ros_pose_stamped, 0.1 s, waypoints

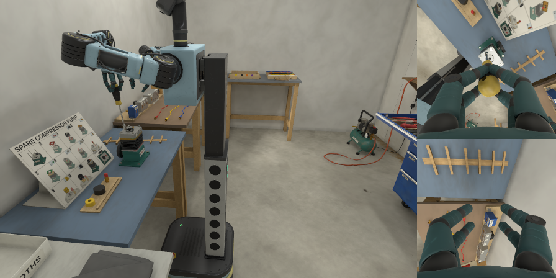R 404 -327 325, 36 -9 -93, 92 19 34, 46, tips 18 -31 131, 19 31 131, -19 31 131, -19 -31 131. L 369 26 399, -10 0 -100, 80 -59 -8, 0, tips 20 11 129, 19 -4 128, -19 -9 129, -19 10 129. Base. Camera -204 1111 667, 11 -90 -42, -99 -12 0
right_pose: {position: {x: 0.4040, y: -0.3269, z: 0.3246}, orientation: {x: 0.630, y: 0.753, z: 0.081, w: 0.171}}
right_gripper: {position: 0.0462}
right_thumb: {thumb_x: 0.0183, thumb_y: -0.0310, thumb_z: 0.1310}
right_index: {index_x: 0.0186, index_y: 0.0314, index_z: 0.1311}
right_middle: {middle_x: -0.0186, middle_y: 0.0307, middle_z: 0.1309}
right_ring: {ring_x: -0.0186, ring_y: -0.0306, ring_z: 0.1311}
left_pose: {position: {x: 0.3695, y: 0.0259, z: 0.3993}, orientation: {x: -0.890, y: -0.453, z: 0.042, w: 0.023}}
left_gripper: {position: 0.0000}
left_thumb: {thumb_x: 0.0204, thumb_y: 0.0106, thumb_z: 0.1295}
left_index: {index_x: 0.0186, index_y: -0.0040, index_z: 0.1280}
left_middle: {middle_x: -0.0186, middle_y: -0.0086, middle_z: 0.1292}
left_ring: {ring_x: -0.0186, ring_y: 0.0103, ring_z: 0.1294}
base: {forward: 0.0000, left: 0.0000, turn_left: 0.000}

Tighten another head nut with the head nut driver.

right_pose: {position: {x: 0.4038, y: -0.3271, z: 0.3244}, orientation: {x: 0.631, y: 0.753, z: 0.083, w: 0.169}}
right_thumb: {thumb_x: 0.0183, thumb_y: -0.0313, thumb_z: 0.1310}
right_index: {index_x: 0.0186, index_y: 0.0312, index_z: 0.1311}
right_middle: {middle_x: -0.0186, middle_y: 0.0315, middle_z: 0.1309}
right_ring: {ring_x: -0.0186, ring_y: -0.0315, ring_z: 0.1311}
left_pose: {position: {x: 0.3878, y: 0.0242, z: 0.3993}, orientation: {x: -0.649, y: -0.758, z: 0.037, w: 0.049}}
left_thumb: {thumb_x: 0.0181, thumb_y: 0.0004, thumb_z: 0.1252}
left_index: {index_x: 0.0186, index_y: 0.0106, index_z: 0.1199}
left_middle: {middle_x: -0.0186, middle_y: 0.0099, middle_z: 0.1199}
left_ring: {ring_x: -0.0186, ring_y: -0.0070, ring_z: 0.1210}
base: {forward: 0.0001, left: -0.0001, turn_left: 0.000}
